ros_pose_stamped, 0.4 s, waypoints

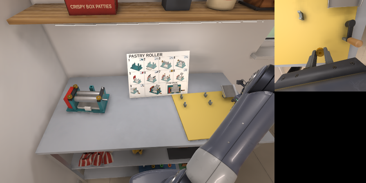R 452 -432 95, 1 -1 -100, 29 -96 1, 25. Base. Head -3 46. Camera 22 148 718, 69 -3 -72, -5 -100 0
pose: {position: {x: 0.4516, y: -0.4324, z: 0.0946}, orientation: {x: 0.989, y: 0.147, z: 0.002, w: 0.005}}
gripper: {position: 0.0251}
base: {forward: 0.0000, left: 0.0000, turn_left: 0.000}
head: {pan: -0.047, tilt: 0.803}

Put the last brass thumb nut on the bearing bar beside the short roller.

pose: {position: {x: 0.4863, y: -0.2860, z: 0.1239}, orientation: {x: 0.959, y: 0.282, z: -0.001, w: 0.000}}
gripper: {position: 0.0000}
base: {forward: 0.0000, left: -0.0001, turn_left: 0.000}
